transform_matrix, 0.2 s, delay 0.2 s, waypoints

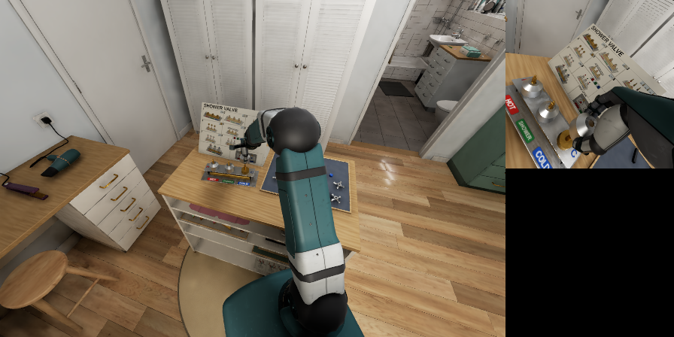R 679 -5 154, 3 9 -100, 99 -16 2, 44, tips 15 16 125, 24 74 125, 7 75 126. Base. Head -16 46. Camera -8 150 775, 68 -19 -71, -28 -96 0
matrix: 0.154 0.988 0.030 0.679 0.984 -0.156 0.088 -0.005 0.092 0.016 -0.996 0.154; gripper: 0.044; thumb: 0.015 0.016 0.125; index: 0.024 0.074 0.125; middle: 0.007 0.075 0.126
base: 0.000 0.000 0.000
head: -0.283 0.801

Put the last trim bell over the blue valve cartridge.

matrix: 0.158 0.987 0.030 0.679 0.983 -0.160 0.092 -0.004 0.096 0.015 -0.995 0.115; gripper: 0.030; thumb: 0.016 0.027 0.123; index: 0.023 0.069 0.124; middle: 0.006 0.069 0.124
head: -0.293 0.799
